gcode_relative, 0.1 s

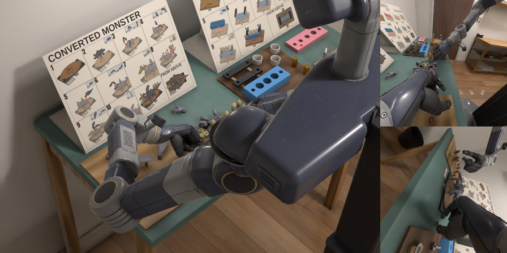R 398 -223 25, 62 -18 -76, 28 96 0, 7, tips 15 31 125, 16 62 125, 6 44 74, -10 40 66, -21 39 60. L 367 52 79, -69 -16 -70, -23 97 0, 13, tips 15 -27 125, 15 -67 126, 7 -44 74, -10 -40 66, -21 -39 60. Base. Camera -402 787 1345, 50 -46 -73, -66 -75 1

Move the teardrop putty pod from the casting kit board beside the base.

T1 G91 G1 X-0.5 Y0.2 Z-2.3 A0.0 B0.0 C0.0 S7.1
T2 G91 G1 X0.0 Y0.0 Z0.0 A0.0 B0.0 C0.0 S13.6
